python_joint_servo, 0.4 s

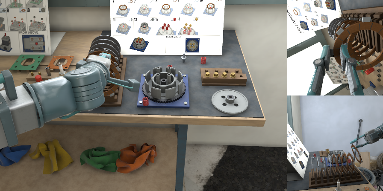R joints 47 80 14 24 70 -51 23, 593 -346 160, 93 7 -37, -37 28 -88, 19. Torso joints 640. Base. Camera -12 -528 581, 74 10 -66, 9 -99 -5
arm.servo_j([0.827, 1.403, 0.014, 0.024, 1.218, -0.885, 0.404])
arm.gripper.move(0.019)
torso.move(0.640)
base.move(0.000, 0.000, 0.000)

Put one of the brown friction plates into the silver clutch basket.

arm.servo_j([0.793, 1.529, 0.044, 0.054, 0.740, -1.024, 0.720])
arm.gripper.move(0.000)
